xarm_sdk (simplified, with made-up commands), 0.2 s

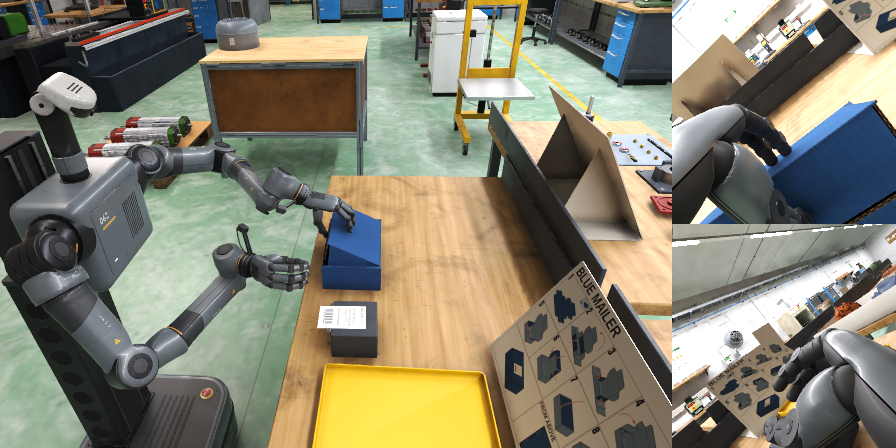R 577 -40 167, 98 16 -9, 18 -95 26, 26, tips 17 26 123, 25 68 125, 6 68 124, -15 68 121. L 648 189 128, 33 1 -95, -95 2 -33, 58, tips 17 -9 124, 27 -83 124, 6 -84 124, -16 -80 121. Base. Camera 740 -913 843, -7 84 -53, 100 6 -4
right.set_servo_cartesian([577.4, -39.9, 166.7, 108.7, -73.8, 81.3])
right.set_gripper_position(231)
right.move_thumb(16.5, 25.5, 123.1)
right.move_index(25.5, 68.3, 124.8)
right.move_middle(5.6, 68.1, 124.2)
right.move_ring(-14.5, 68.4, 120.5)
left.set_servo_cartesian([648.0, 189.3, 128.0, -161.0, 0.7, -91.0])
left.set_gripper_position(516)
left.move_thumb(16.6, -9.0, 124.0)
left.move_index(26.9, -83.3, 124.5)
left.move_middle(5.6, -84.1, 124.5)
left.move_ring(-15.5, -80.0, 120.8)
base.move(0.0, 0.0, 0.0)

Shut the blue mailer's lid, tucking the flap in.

right.set_servo_cartesian([578.1, -39.8, 166.2, 108.8, -73.8, 81.2])
right.move_thumb(16.7, 25.6, 123.1)
right.move_index(25.5, 68.2, 124.8)
right.move_middle(5.6, 68.5, 124.0)
right.move_ring(-14.3, 68.5, 120.5)
left.set_servo_cartesian([646.2, 189.5, 118.6, -157.6, 0.8, -91.0])
left.set_gripper_position(383)
left.move_thumb(17.3, -13.2, 124.1)
left.move_index(27.1, -80.7, 124.5)
left.move_middle(5.6, -83.5, 124.4)
left.move_ring(-15.6, -79.3, 120.8)
